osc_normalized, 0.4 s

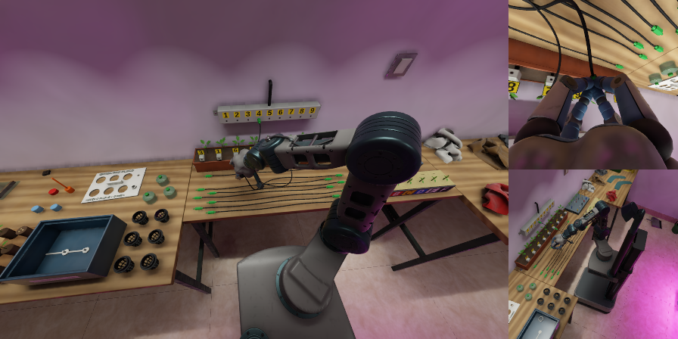R 505 148 164, 54 26 -80, 22 88 43, 0, tips 0 -12 159, 14 0 159, 0 6 157, -9 0 158. Base. Head -8 50. Camera 16 152 726, 64 -9 -77, -14 -99 0

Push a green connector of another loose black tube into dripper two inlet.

[0.026, -0.227, 0.010, -0.012, 0.015, -0.454, 1.00, 0.000, -0.075, 0.106, 0.081, 0.000, 0.175, 0.000, 0.085, 0.174, -0.082, 0.000, 0.175, 0.000, 0.000, 0.000, 0.000, 0.000]
